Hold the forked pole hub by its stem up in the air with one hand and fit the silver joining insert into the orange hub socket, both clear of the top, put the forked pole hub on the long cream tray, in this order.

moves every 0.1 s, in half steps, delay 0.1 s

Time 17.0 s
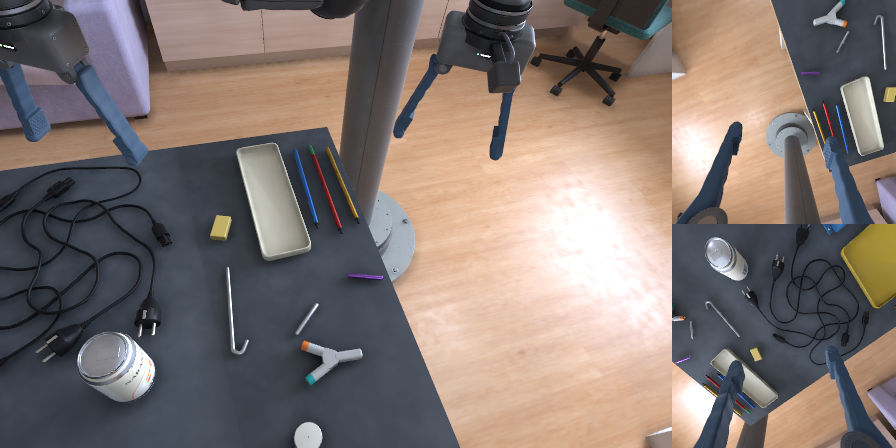C553 R427597349500600500403500525124e503549377 L547598362500600500403500525124e622518396

hold
Re496512501
Re491532503
Re485548506
Re481552507
R507502495496494501460e491550510
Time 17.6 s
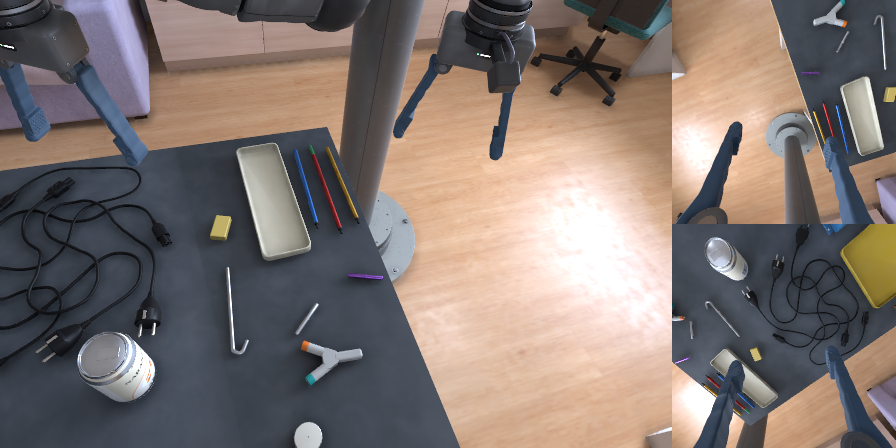C553 R427597349500600500403500525124e502554377 L547598362500600500403500525124e622518396

R523506481491482503460e513546517
R541512468482468509460e537548525
R559516453474456512471
R569520445471446515500
R577520438468440516500
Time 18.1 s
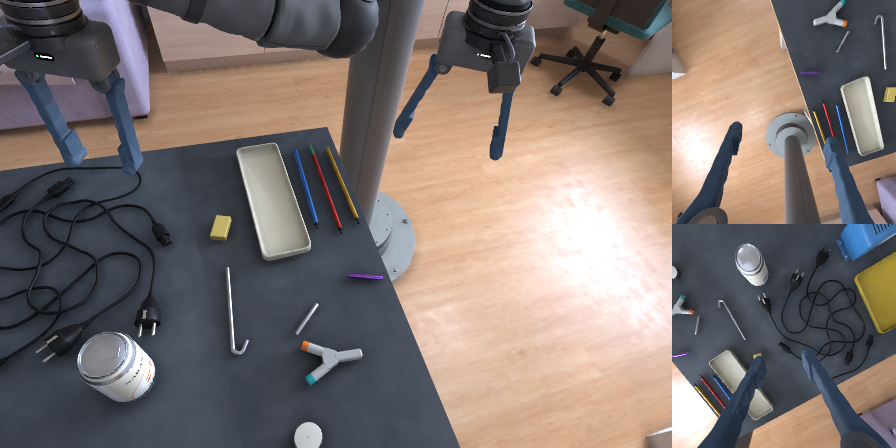C553 R434599343495599488400496505056e506565382 L547598362500600500403500525124e622518396

R581522436466438519500e547582557
R583520435464438518500e534590564
R585522437466438517500e508604569
R586522439466436517500e478616574
R588522444471434513500e452614573
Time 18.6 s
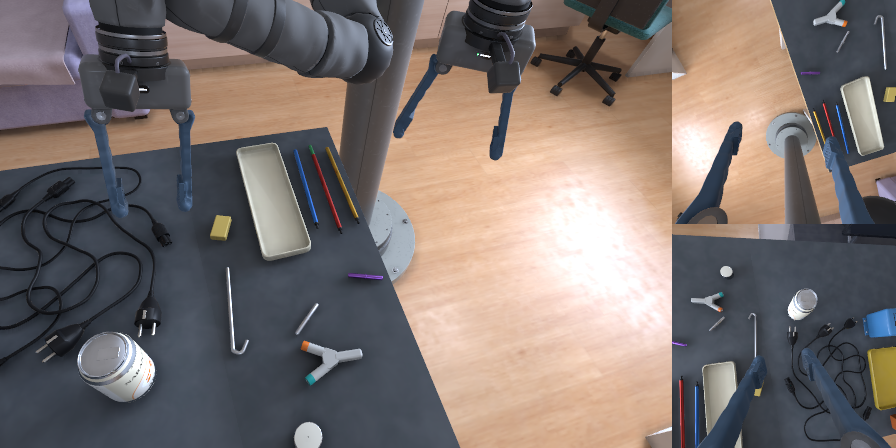C553 R452603329494592461410478463056e515583394 L547598362500600500403500525124e622518396

R587524453478434510500e458582554
R582524461488432507500e477536525
R574522469500430504500
R564520477508430505500
R558522483515430505500
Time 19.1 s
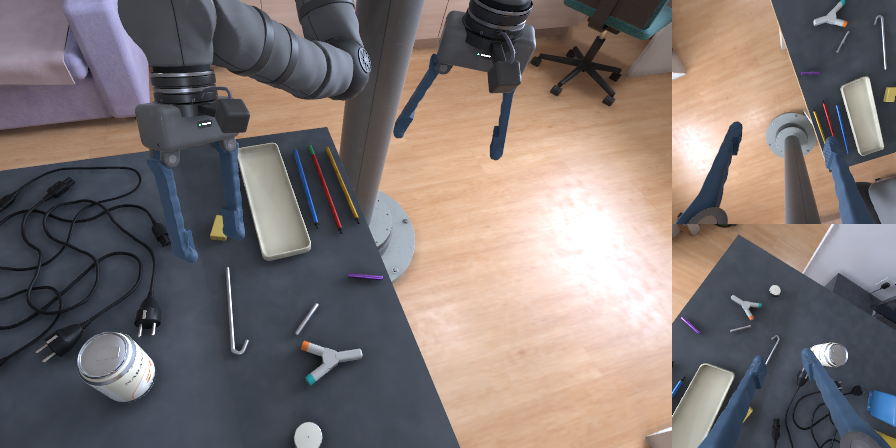C553 R470608320510588453441467426056e509598404 L547598362500600500403500525124e622518396

R557524487518430508500
R554526491519430510500
R552530491517430513500e485474471
R550532492516430513500e515460471
R551536494514428516500e535454472
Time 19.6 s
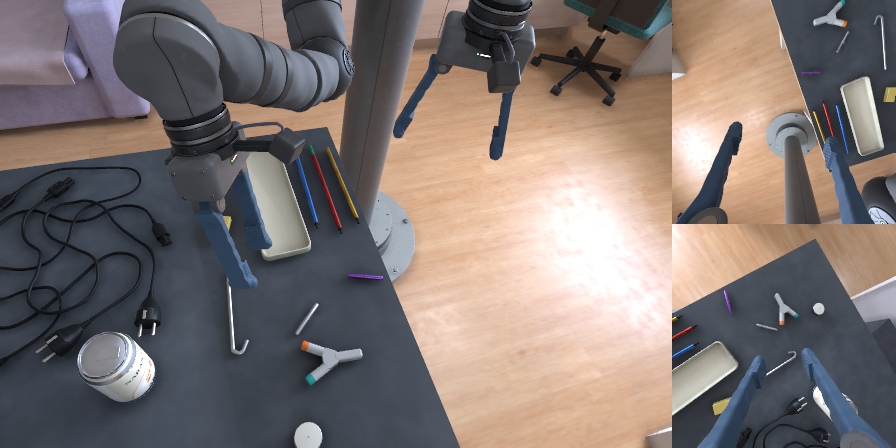C553 R482614317522594475490476403056e502595398 L547598362500600500403500525124e622518396

R550540497513428519500e529464481
R546546498511430519500
R542550497508430521500
R537556497506430521500
R533562498502430523500e498512507
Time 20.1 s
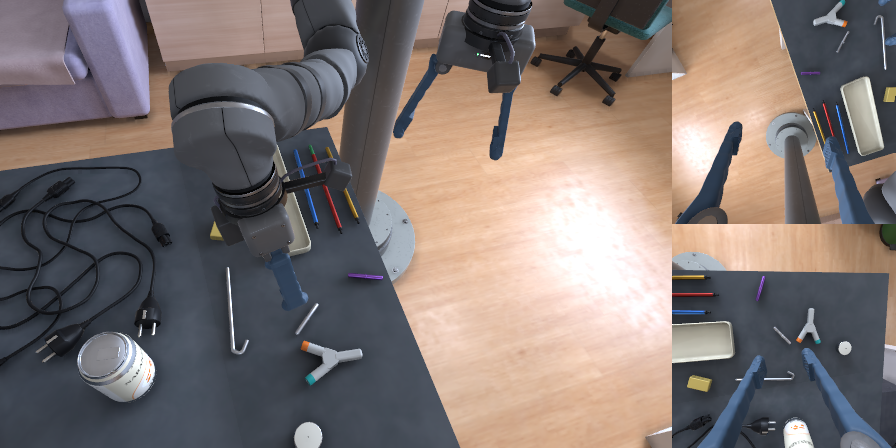C553 R493624316517598495545488412056e506588394 L547598362500600500403500525124e622518396

R527570499499434522500e497520514
R523578498499440520500e501524519
R518582498497450516500
R515580499498462511500
R510564498496476508500
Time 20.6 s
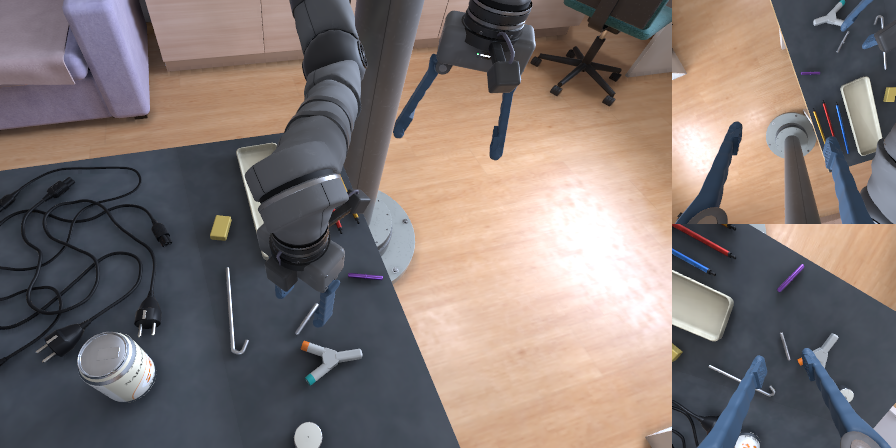C553 R498640316502600501581499442056e506590396 L547598362500600500403500525124e622518396

R504538500
hold
hold
hold
R500508500500500500460
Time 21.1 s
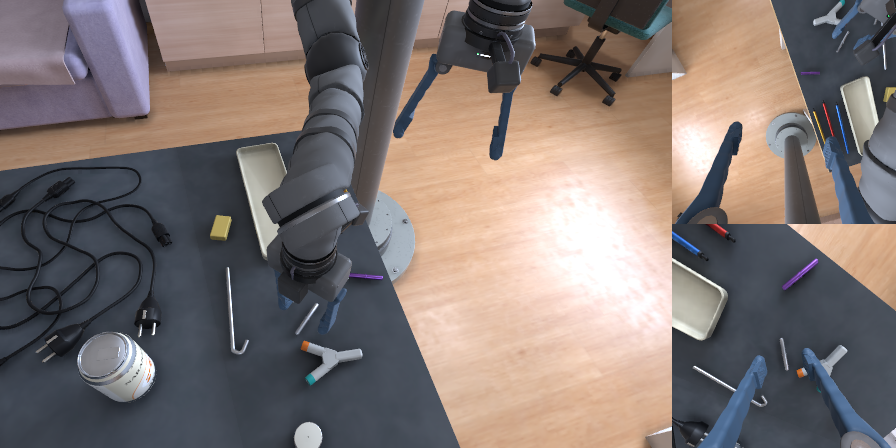C553 R499647316500600500585500448056e507593398 L547598362500600500403500525124e622518396

R500516500500500500460
R502524499500502500460
R501526497
R501528497500500500477
R499526498500500500500
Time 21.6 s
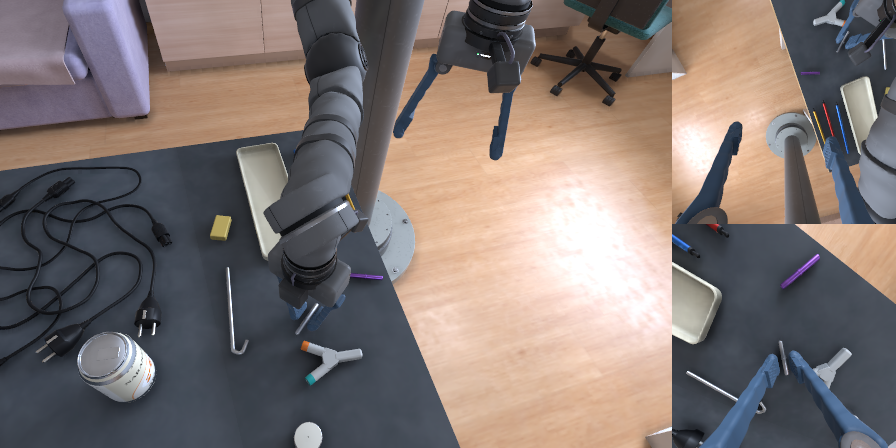C553 R499651316500600500585500447016e507593398 L547598362500600500403500525124e622518396

R500522500
R500516500
R498512501
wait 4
R498512501500500500493
R498512501500500500493
R498512501500500500493
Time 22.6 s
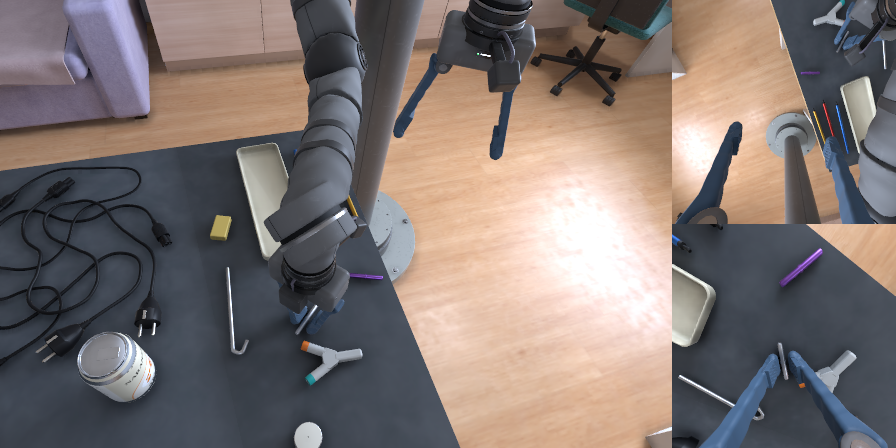C553 R499653315500600500585500447014e507593398 L547598362500600500403500525124e622518396

hold
R501510502500500500493
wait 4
R501510502
hold
hold
R501506502 L506512498500500500460
